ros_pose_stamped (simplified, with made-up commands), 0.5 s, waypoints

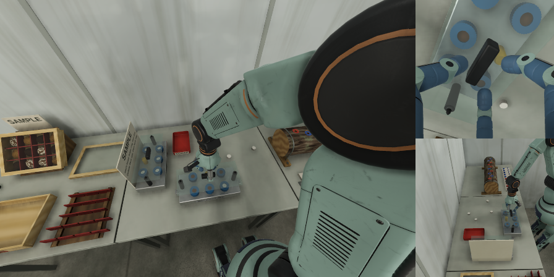R 335 113 968, -1 0 -100, 100 -9 -1, 41, tips 0 -28 146, 24 14 145, -24 14 145. Base. Camera 48 190 1519, 63 -17 -75, -25 -97 0
pose: {position: {x: 0.3354, y: 0.1133, z: 0.9679}, orientation: {x: -0.738, y: -0.675, z: 0.003, w: 0.004}}
gripper: {position: 0.0406}
thumb: {thumb_x: 0.0000, thumb_y: -0.0285, thumb_z: 0.1457}
index: {index_x: 0.0245, index_y: 0.0143, index_z: 0.1453}
middle: {middle_x: -0.0244, middle_y: 0.0139, middle_z: 0.1454}
base: {forward: 0.0000, left: 0.0000, turn_left: 0.000}

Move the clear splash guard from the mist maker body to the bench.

pose: {position: {x: 0.3358, y: 0.1124, z: 0.9443}, orientation: {x: -0.737, y: -0.675, z: 0.003, w: 0.004}}
gripper: {position: 0.0430}
thumb: {thumb_x: 0.0000, thumb_y: -0.0295, thumb_z: 0.1467}
index: {index_x: 0.0265, index_y: 0.0153, index_z: 0.1463}
middle: {middle_x: -0.0254, middle_y: 0.0149, middle_z: 0.1464}
base: {forward: -0.0001, left: 0.0000, turn_left: 0.000}
